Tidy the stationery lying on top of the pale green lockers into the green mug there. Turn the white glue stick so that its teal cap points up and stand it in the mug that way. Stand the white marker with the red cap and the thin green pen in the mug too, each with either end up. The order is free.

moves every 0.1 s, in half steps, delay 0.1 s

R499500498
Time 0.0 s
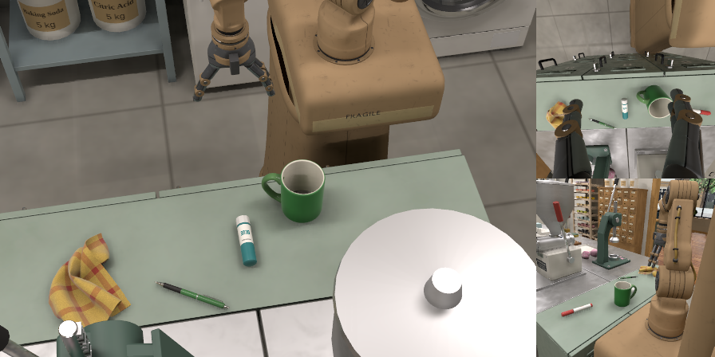C553 R486767498500600500598500518106t500437622i510562623m490562623e522701536

R502518474t500506500i500494500m500494500
R505544437t500512500i500489500m500489500
R508560415t500511500i500489500m500489500
R509566411t500510499i500490499m500490499
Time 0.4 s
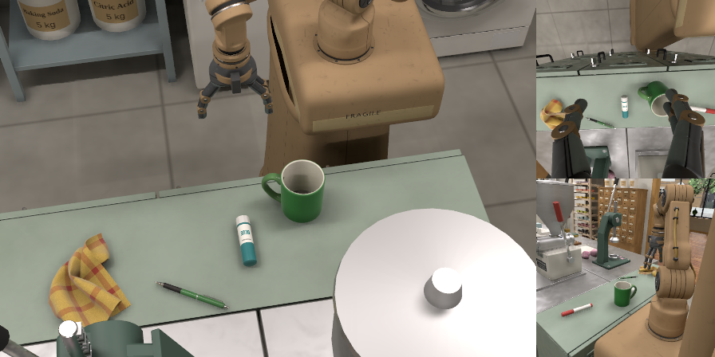C553 R487774487500600501598500518091t500447623i510552624m490552624e519706527

R509568411t500507499i500490499m500490499
R508570413t500506500i500489500m500489500
R508572415t500505500i500488500m500488500
R508576420t500506500i500488500m500488500
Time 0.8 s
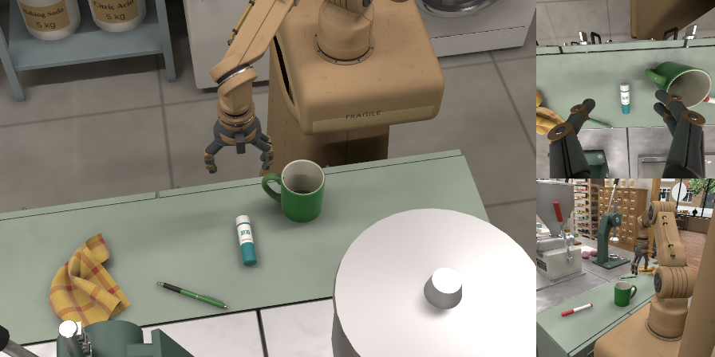C553 R489790468500600501598500518071t500454622i510540623m490540623e515719512

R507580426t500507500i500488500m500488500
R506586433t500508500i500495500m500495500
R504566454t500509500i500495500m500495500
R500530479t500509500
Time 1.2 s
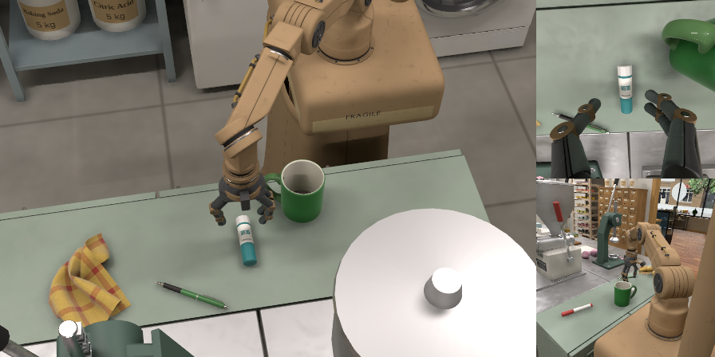C553 R491806455500600501598500518053t500463622i510530623m490530623e513738502

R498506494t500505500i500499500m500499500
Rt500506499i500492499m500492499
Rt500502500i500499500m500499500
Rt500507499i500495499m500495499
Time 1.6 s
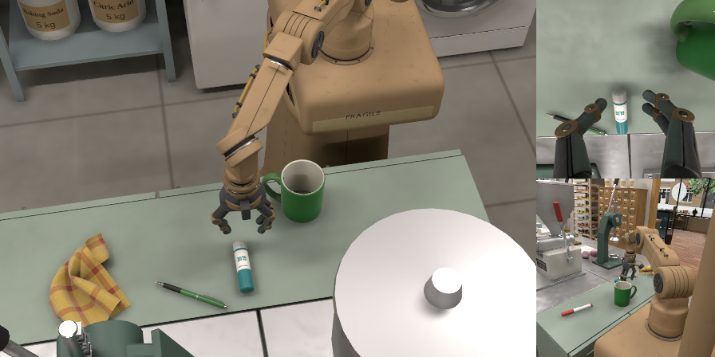C553 R491807454500600500598500518041t500470622i510525623m490525623e513739501

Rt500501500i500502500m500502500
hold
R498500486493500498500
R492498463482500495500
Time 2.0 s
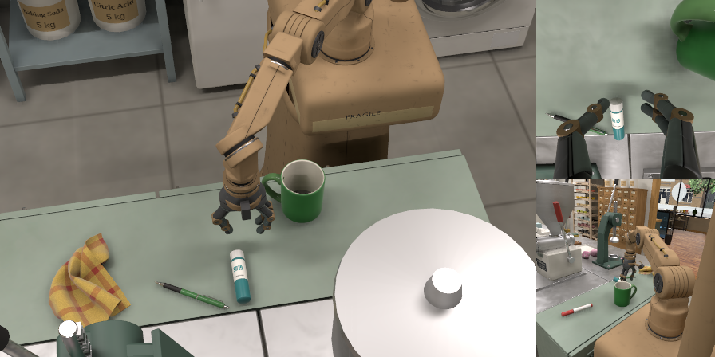C553 R490807453500600498598500518041t500472622i510527623m490527623e513739501

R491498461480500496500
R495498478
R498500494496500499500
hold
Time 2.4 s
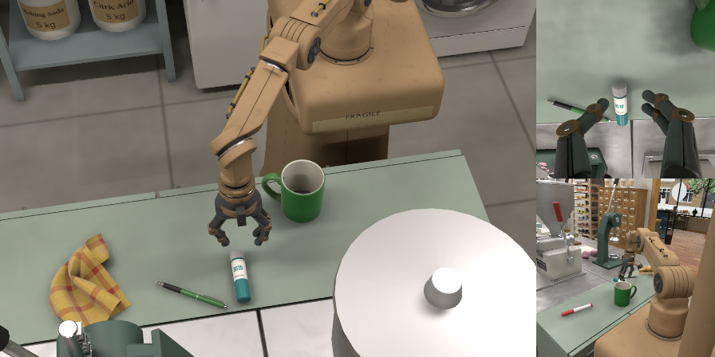C553 R489807448502599488598500518041t500472622i510527623m490527623e512741501

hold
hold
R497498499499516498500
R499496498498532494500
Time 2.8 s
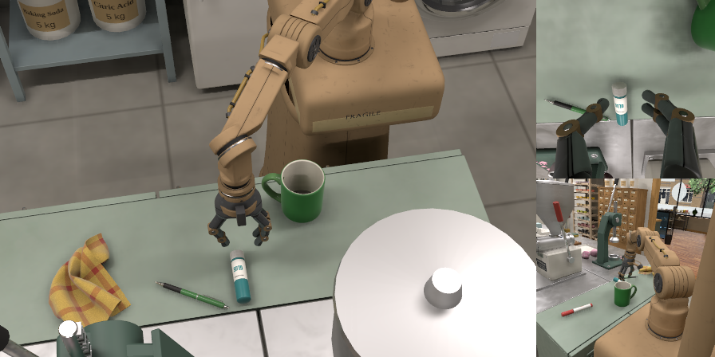C553 R489807448502599488599499513041t500472622i510527623m490527623e512741501

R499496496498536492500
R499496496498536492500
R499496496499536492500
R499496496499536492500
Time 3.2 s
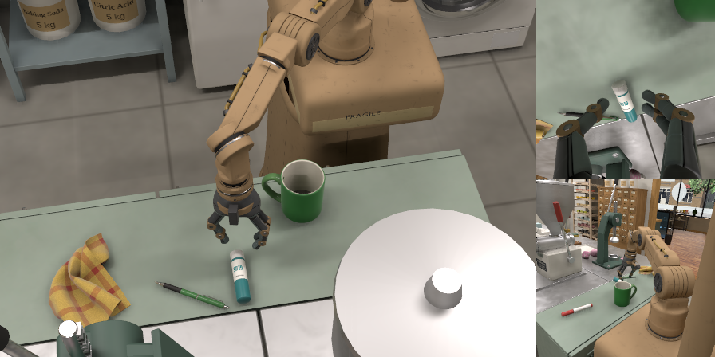C553 R489806447504599485599493485041t500472622i510527623m490527623e511741502

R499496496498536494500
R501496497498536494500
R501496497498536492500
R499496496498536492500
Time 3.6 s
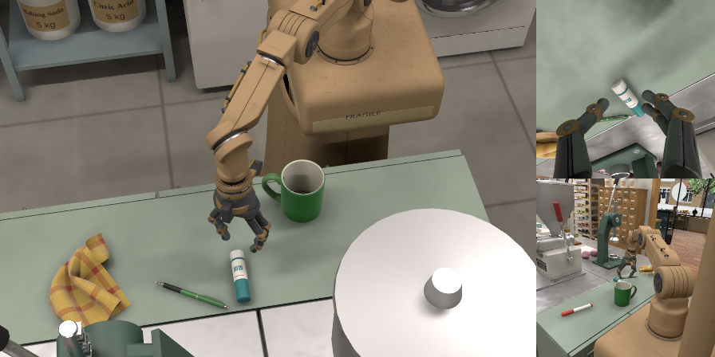C553 R489805446505598483590488459041t500472622i510527623m490527623e511739502

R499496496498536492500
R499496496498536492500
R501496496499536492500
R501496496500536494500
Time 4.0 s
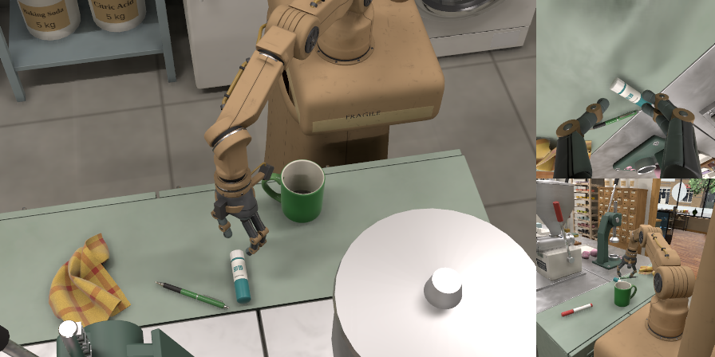C553 R489804446505598480575482436041t500472622i510527623m490527623e511738503

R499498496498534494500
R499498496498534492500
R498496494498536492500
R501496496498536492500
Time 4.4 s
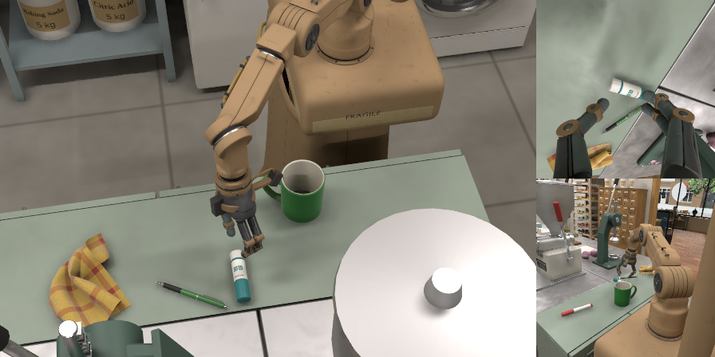C553 R489803445505597477553478418041t500472622i510527623m490527623e511736503

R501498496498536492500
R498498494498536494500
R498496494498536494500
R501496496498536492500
